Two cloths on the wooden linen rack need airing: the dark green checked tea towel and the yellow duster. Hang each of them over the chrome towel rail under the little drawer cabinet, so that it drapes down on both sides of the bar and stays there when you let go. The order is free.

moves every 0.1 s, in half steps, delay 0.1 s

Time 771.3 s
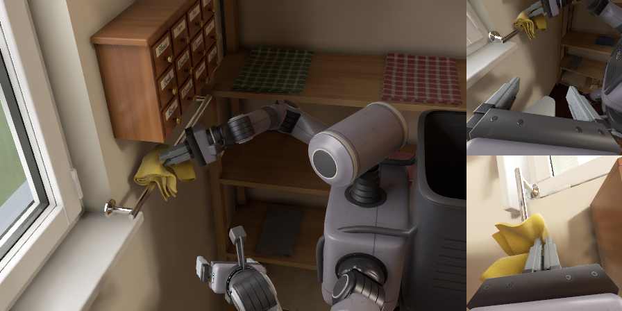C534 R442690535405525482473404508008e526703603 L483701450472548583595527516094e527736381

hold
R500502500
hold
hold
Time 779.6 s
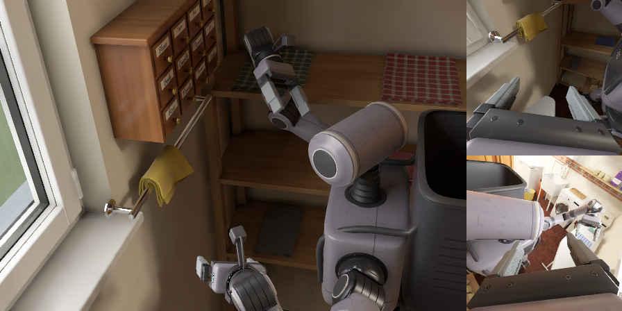C534 R527655527535549420429458443086e527695594 L483701450472548583595527516094e527736381

R554490543501468482500
R555492545504466483503
R554494549504466483500
R555496555505466485500
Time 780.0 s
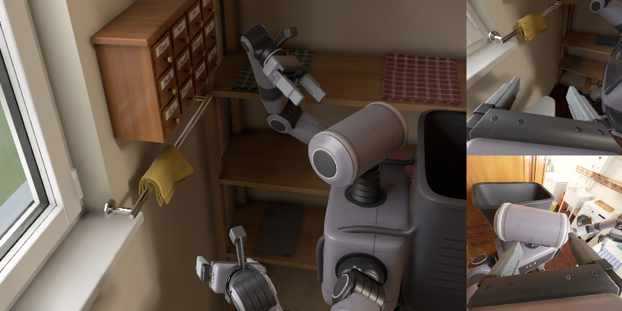C534 R539653537559544433441468426092e526696592 L483701450472548583595527516094e527736381

R555500562506464487500
R555502562506464489500
R554506564507464491500
R552510570507464491500
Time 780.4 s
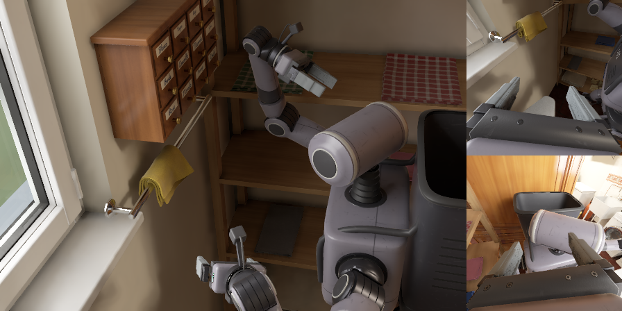C534 R551654551578540453460475412092e524700592 L483701450472548583595527516094e527736381

R543514575508464493500
R534514579507462495500
R524514581507462497500
R516514582506462500500e482522466
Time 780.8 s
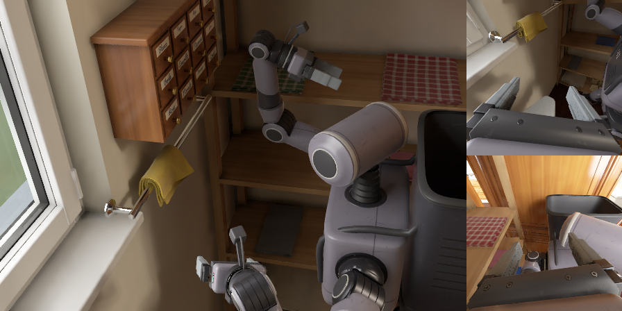C534 R560657568590538479485481403092e522705593 L483701450472548583595527516094e527736381

R506514584505464502500e470524411
R496514581506466504500e475516402
R485516581504466505500e488506423
R480518588504464505500e495500450
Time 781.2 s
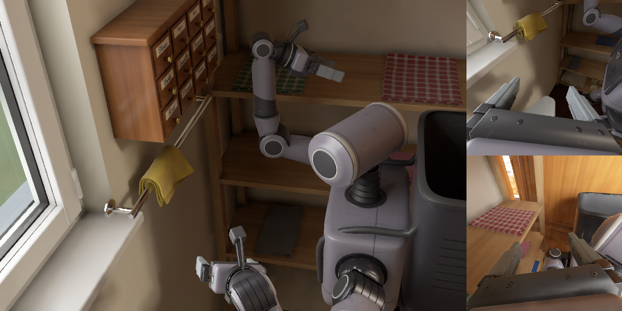C534 R560660586591541504511485402092e517709580 L483701449472548583595527516094e527736381

R472516591505462507500e500496472
R466514592504462509500e502494488
R461516591502462510500
R458516593502462510500
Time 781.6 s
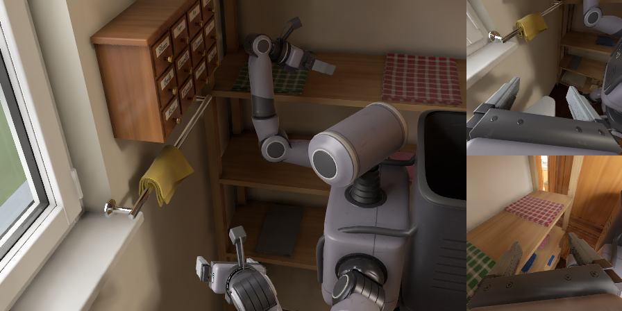C534 R554664605584546530539489408092e517709573 L483701450472548583595527516094e527736381

R451516593502464510500
R447514593501464513500
R441514593501464513500
R438514592501464513500
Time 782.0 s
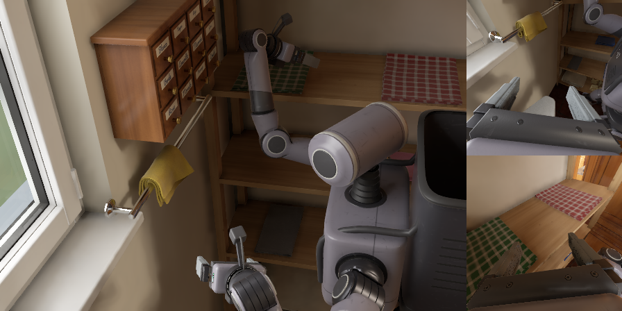C534 R542668626568552551563493422092e518707575 L483701450472548583595527516094e527736381

R434516594499464513500
R434514592499466513500
R456508561501476508500
R484502524502490504500
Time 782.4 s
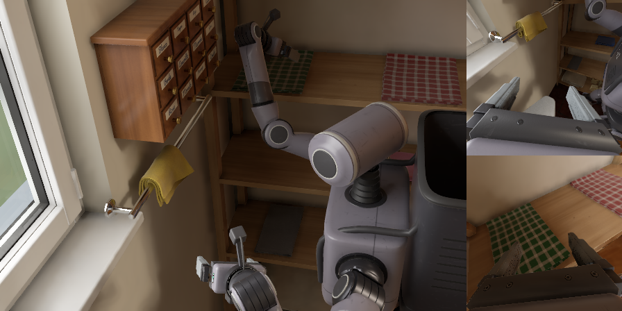C534 R528672645549559564580499440092e519703579 L483701450472548583595527516094e527736381

hold
hold
hold
hold
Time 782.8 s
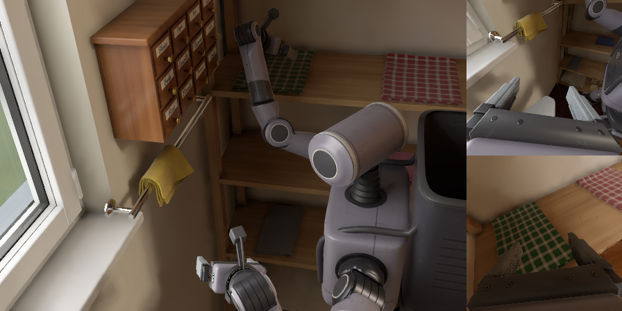C534 R527672646547559566581500442092e520702579 L483701450472548583595527516094e527736381

R499516539491488504500
R498534581481476508500
R501544599479474511500
R498542596479474511500
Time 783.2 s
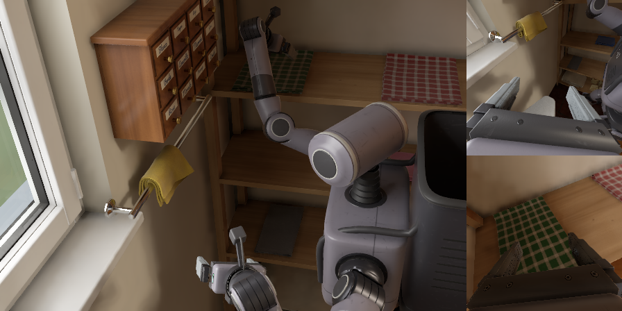C534 R527677657537567565587498452092e521701583 L483701450472548583595527516094e527736381

R496540592479474511500
R500540591480474510500
R502540579484478509500
R501540560487484505500
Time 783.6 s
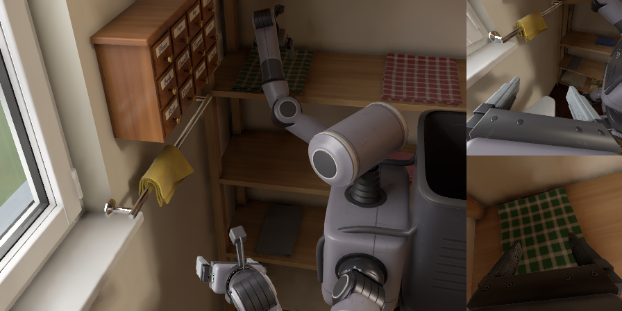C534 R526686677520579558595499469092e527696595 L483701450472548583595527516094e527736381

R501538539494490502500
R503536524
R503522512
hold
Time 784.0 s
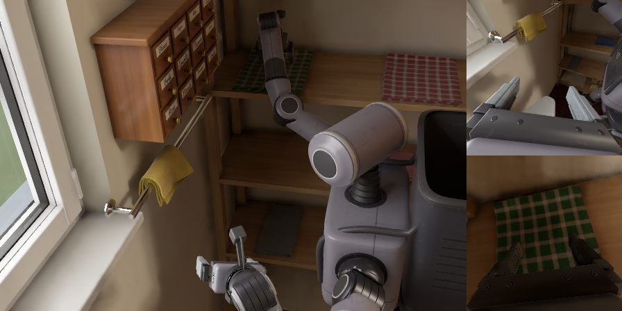C534 R527694685515582556597499475092e529697601 L483701450472548583595527516094e527736381

hold
hold
R500500500
R500504500
R500506500
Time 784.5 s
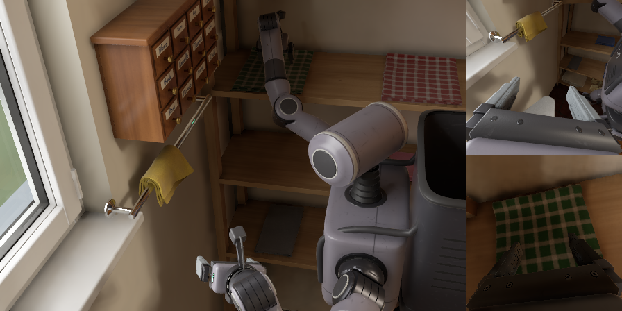C534 R527694685515581556597499475092e528698601 L483701450472548583595527516094e527736381

R500506500
R500508500
R500508500
R500506500498500501493
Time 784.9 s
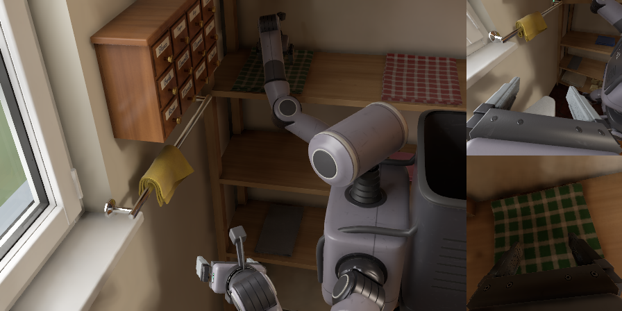C534 R527696685515581556597500475092e527699601 L483701450472548583595527516094e527736381

R500504500
hold
hold
R500502500500500500491
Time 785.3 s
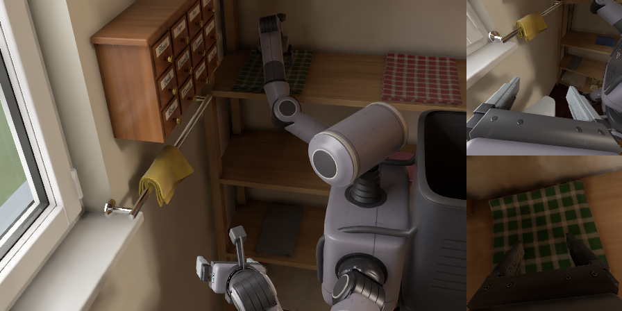C534 R527697685515582555597500475085e527699601 L483701450472548583595527516094e527736381

hold
R500502500500500500492
hold
R500502500500500500491
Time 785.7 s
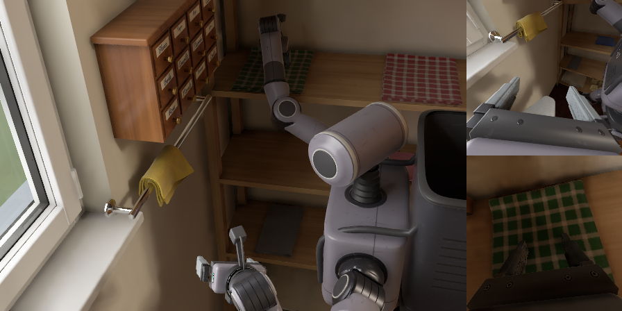C534 R527697685515582555597500475068e527700601 L483701450472548583595527516094e527736381

hold
R500502500500500500492
hold
R500500500500500500491
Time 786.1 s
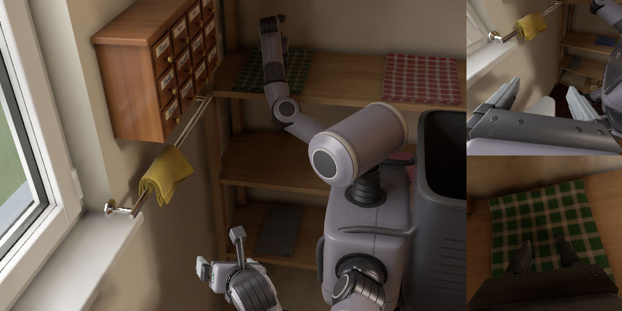C534 R527697685515582555597500475051e527700601 L483701450472548583595527516094e527736381

R500500500
R500502500500500500492
hold
R500502500500500500491
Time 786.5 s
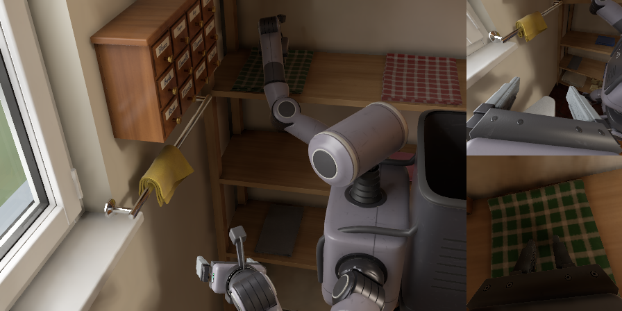C534 R527698685515582555597500475034e527700600 L483701450472548583595527516094e527736381

hold
R500502500500500500491
hold
R500502500500500500492
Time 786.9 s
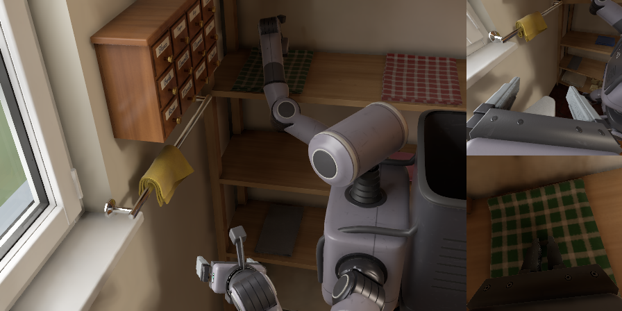C534 R527698685515582555597500475016e526700600 L483701450472548583595527516094e527736381

R500504500500500500492
R500506500500500500495
R500506500
R500508500
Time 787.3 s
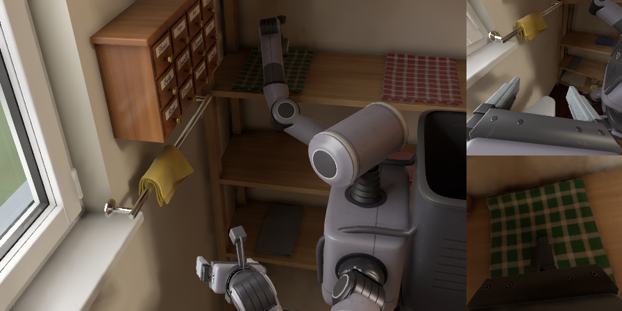C534 R527698685515582556597500475000e526701600 L483701450472548583595527516094e527736381

hold
hold
R499508503
hold
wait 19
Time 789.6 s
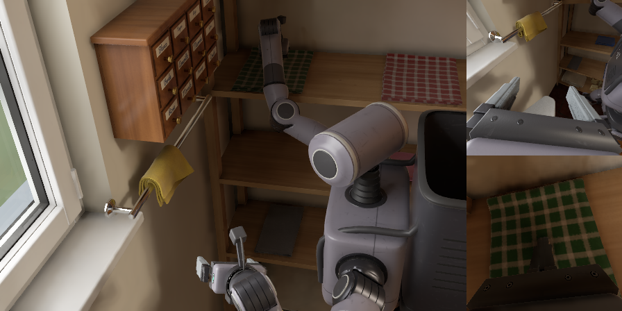C534 R527698685514581556597500475000e526701600 L483701449472548583595527516094e527736381

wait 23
R498510501
hold
hold
R499496503
R498490501496500500540
R500492500498502501540
R502496499500502500540
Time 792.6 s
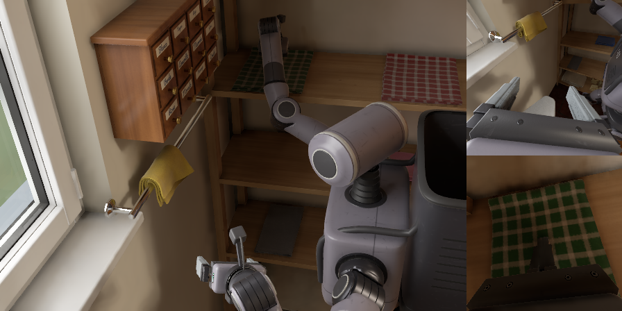C534 R526697685515582555597499475000e527700601 L483701450472548583595527516094e527736381

R500498500500500500540
R499500503500500500540
R500500500500500500535
R500500500
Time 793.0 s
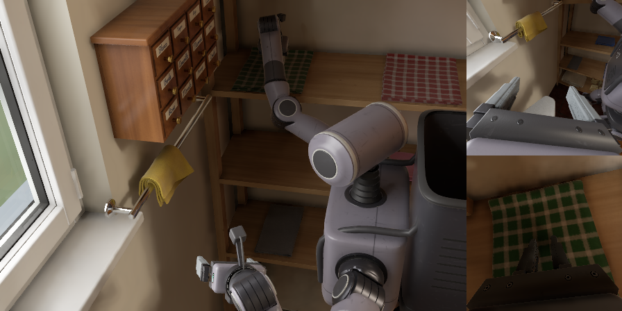C534 R527697685515582555597500474040e527699601 L483701450472548583595527516094e527736381

hold
R500500500500500500540
R500502500500500500540
R500502500500500500517
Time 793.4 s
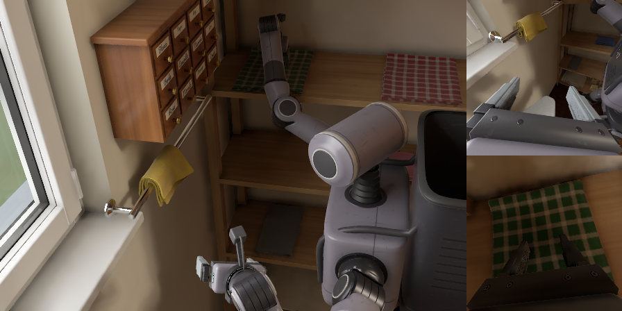C534 R527697685515582555597500474077e527699601 L483701450472548583595527516094e527736381

hold
hold
hold
hold
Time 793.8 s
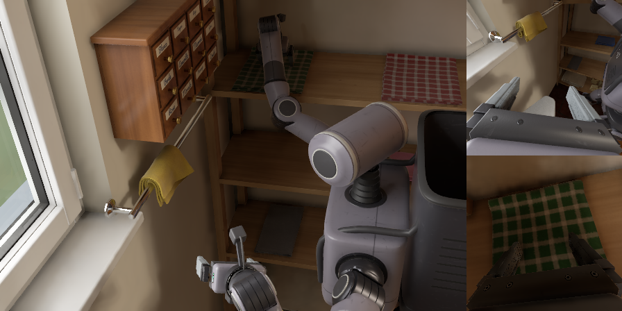C534 R527697685515582555597500474094e527699601 L483701450472548583595527516094e527736381

R500502500
R500504500
R500508500
R500510500
hold
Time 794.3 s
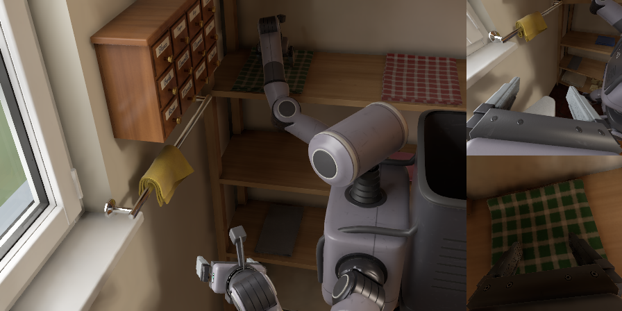C534 R527698685515582555597500474094e527700601 L483701450472548583595527516094e527736381

R500504500
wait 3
R500506500
hold
R500508500
hold
hold
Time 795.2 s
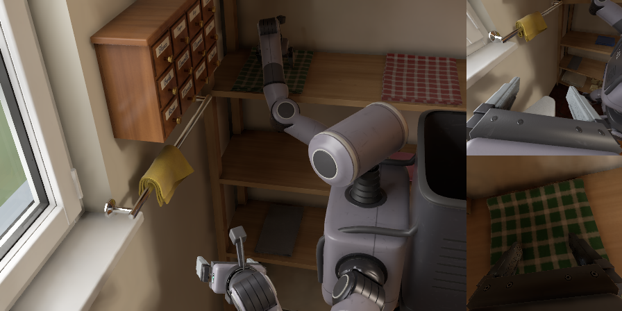C534 R527698685515582556597499474093e526701600 L483701450472548583595527516094e527736381

R501506502498500501490
R500508500498500501490
R500508500498500501490
hold
hold
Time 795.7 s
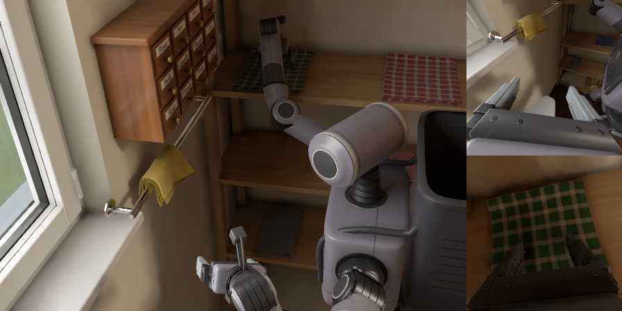C534 R527698685515582556597499474084e526701600 L483701449472548583595527516094e527736381

hold
R499508503498500501492
hold
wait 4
R499508503498500501490
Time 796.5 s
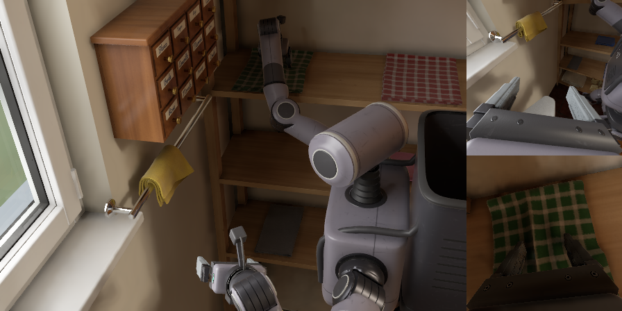C534 R527698685515582555597499474076e526701600 L483701449472548583595527516094e527736381

R499508503498500501490
hold
hold
R499508503498500501492
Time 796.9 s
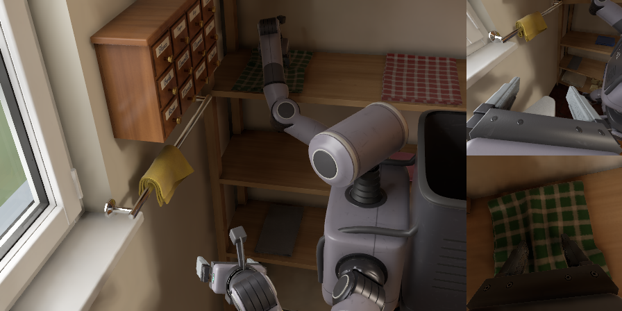C534 R527698685515582555597499474067e526701600 L483701449472548583595527516094e527736381

hold
hold
hold
R499508503498500501490
R499508503498500501490
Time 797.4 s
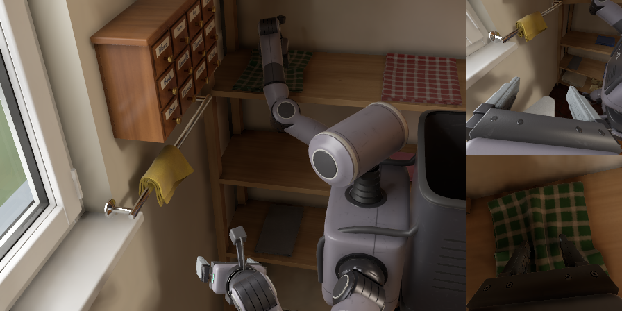C534 R527698685515582555597499474059e526701600 L483701449472548583595527516094e527736381

hold
hold
R499508503498500501492
hold
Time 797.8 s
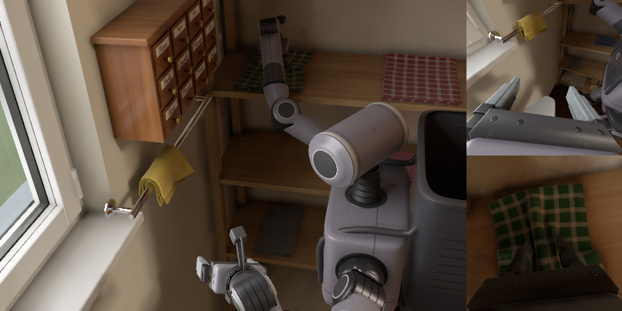C534 R527698685515582555597499474042e526701600 L483701449472548583595527516094e527736381

hold
hold
R499510503500500500490
R499508503500500500490
R497508503498500501500
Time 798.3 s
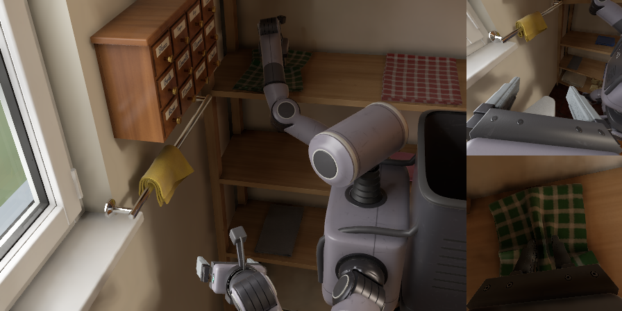C534 R527698685515582556597499474033e526701600 L483701449472548583595527516094e527736381

hold
R499510503498500501492
hold
R497508503
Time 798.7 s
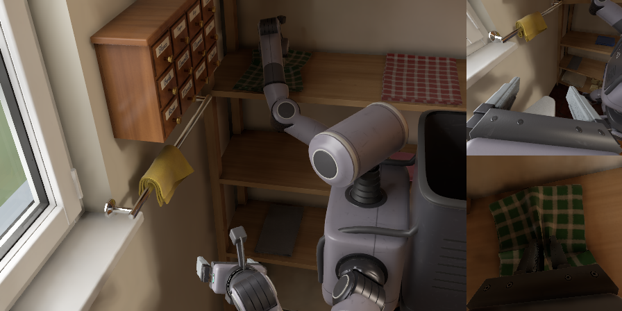C534 R527698685515582555597499474025e526701600 L483701449472548583595527516094e527736381

hold
R497510503498500501490
hold
R499508503
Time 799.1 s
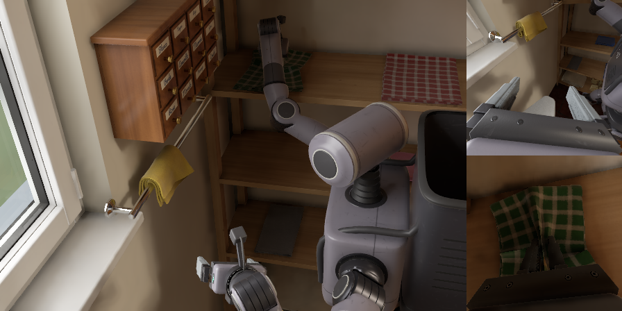C534 R527698685515582555597499474019e526701600 L483701449472548583595527516094e527736381

hold
R499510503498500501490
R499510503498500501490
R502508504498500501494
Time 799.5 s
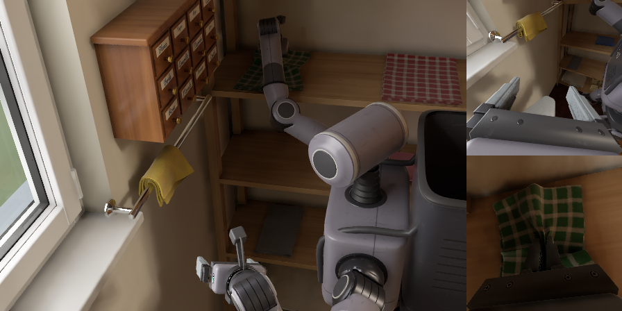C534 R527698685515582555597499475012e526701600 L483701449472548583595527516094e527736381

R502508504498500501494
R501508502498500501494
R501510502498500501495
R502510504
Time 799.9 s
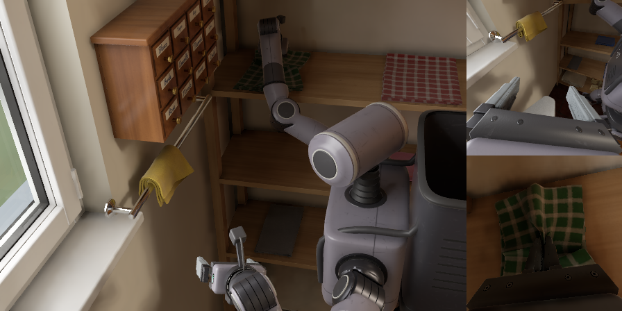C534 R526698684515582556597500475008e526700600 L483701449472548583595527516094e527736381

R502508504
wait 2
R501478502507502497500
R501452502516502496500
R500438500522500495500
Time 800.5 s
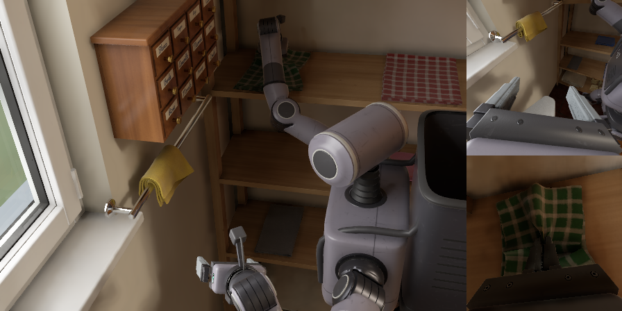C534 R526696685516581557597499474008e527700600 L483701450472548583595527516094e527736381

R501436497526500494500
R499438498527500493500
R499438498531500492500
R500438496533500491500
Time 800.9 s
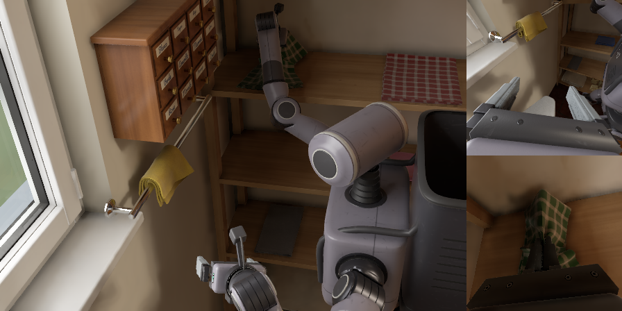C534 R526683685519568571597500474008e526698597 L483701450472548583595527516094e527736381

R498440490535500490500
R494444485537498489500
R491446478537498489500
R489446468535498490500
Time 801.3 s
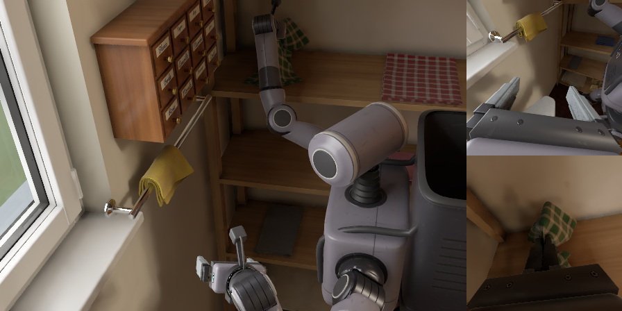C534 R526670683522546586597500475008e523702592 L483701450472548583595527516094e527736381

R488448460535498490500
R487454451534494493500
R487462441532492494500
R486470428528488495500
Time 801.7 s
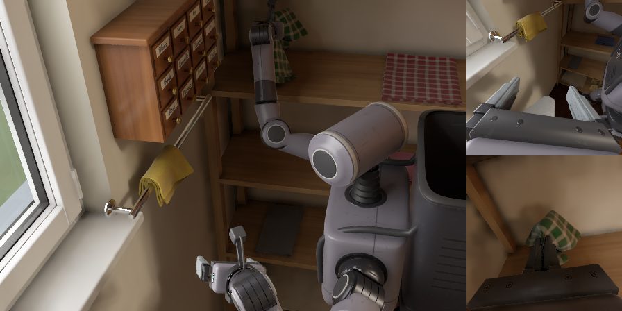C534 R523659675521521596598500478008e518709584 L483701450472549583595527516094e527736381

R484478418524484497500e483550457
R484486407521480498500e486560471
R482494402518476497500e490560480
R478500403514472498500e494552490
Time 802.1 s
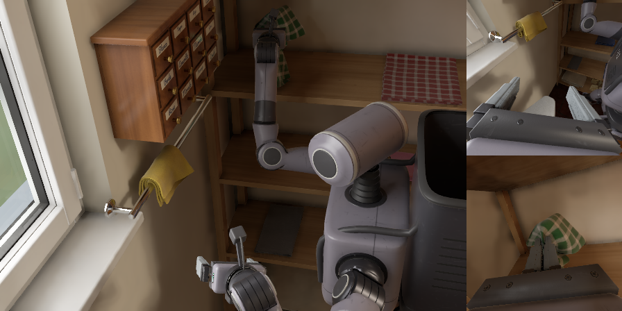C534 R520654657510501600600501490008e514720574 L483701450472549583595527516094e527736381

R476504408513470499500e496548495
R471510419511468500500e497540499
R469514428509466501500e501534502
R467518434507466501500e500534506
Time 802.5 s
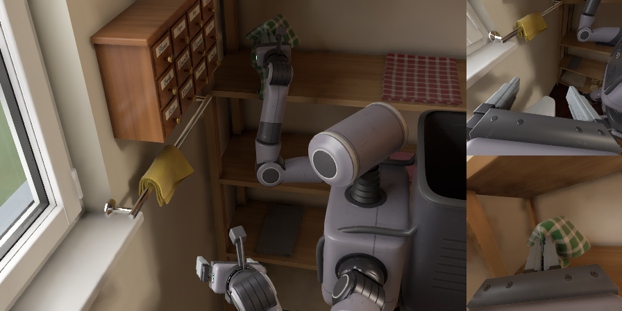C534 R515654636488490599599501513007e513730572 L483701450472549583595527516094e527736381

R466520436507466501500e502528510
R464520439507464501500e502528516
R463520440505462502500e502524516
R461522440505464502500e504522509
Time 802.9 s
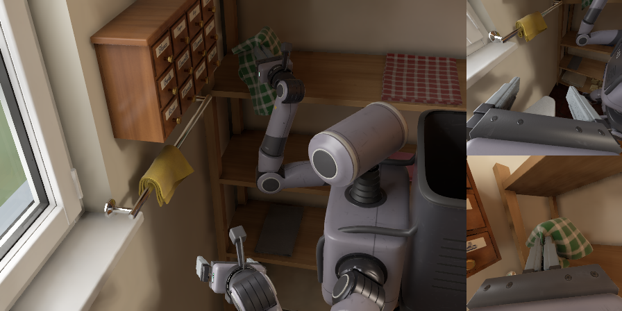C534 R508658622463484591593501538007e514737574 L483701450472548583595527516094e527736381

R460522443505464502500e502530495
R457524448506464504500e505534502
R454524452504464505500e506538504
R453526452504462505500
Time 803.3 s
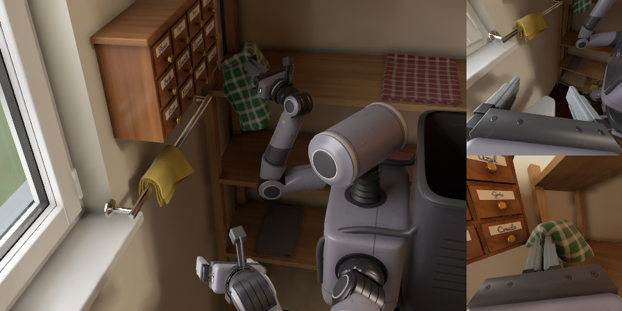C534 R500663609440479577579501562007e514744575 L483701450472548583595527516094e527736381

R454526452506462504500
R454526452507464506500e513544506
R454526452505464507500e515544516
R455526453504464505500e516544502
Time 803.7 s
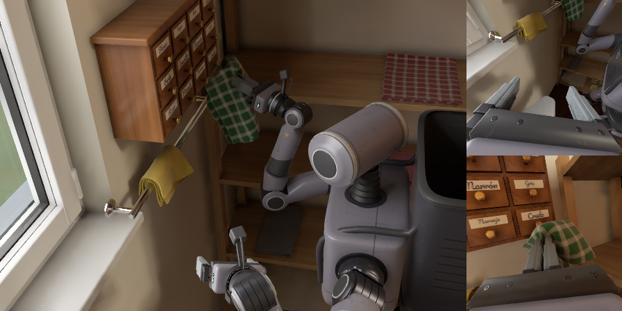C534 R489669598422474557559501581007e517754574 L483701450472548583595527516094e527736381

R460524454504466505500e517542495
R475514471503478503500
hold
R500500500
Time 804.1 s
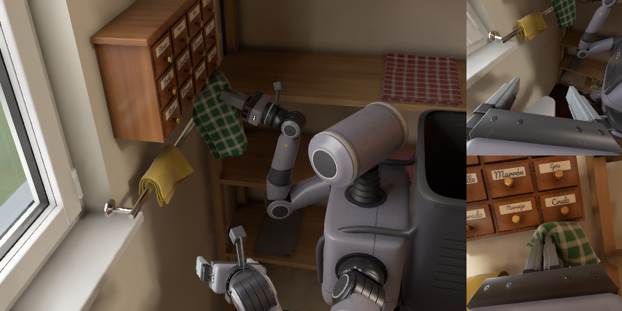C534 R481673589412470537539501592007e520762574 L483701450472548583595527516094e527736381

hold
hold
hold
hold
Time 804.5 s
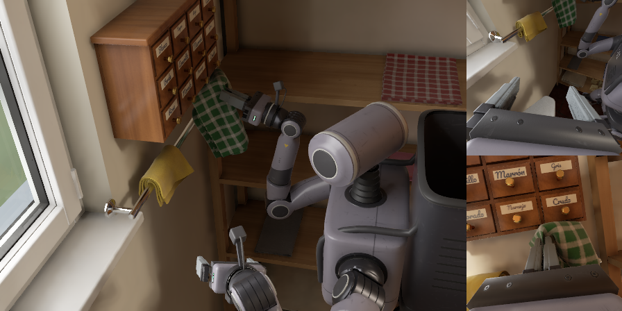C534 R481674589412470537539501592007e520762574 L483701450472548583595527516094e527736381

hold
hold
hold
hold
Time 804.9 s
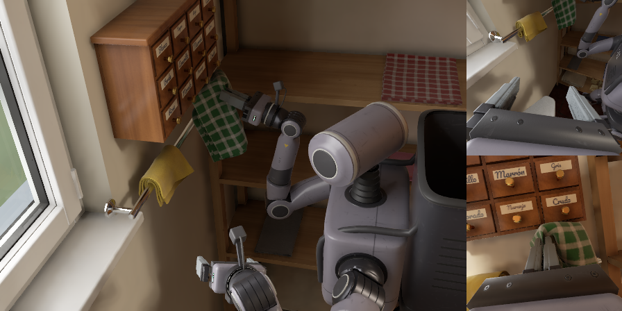C534 R481674589412470537539500592007e520762574 L483701450472548583595527516094e527736381

hold
hold
hold
hold
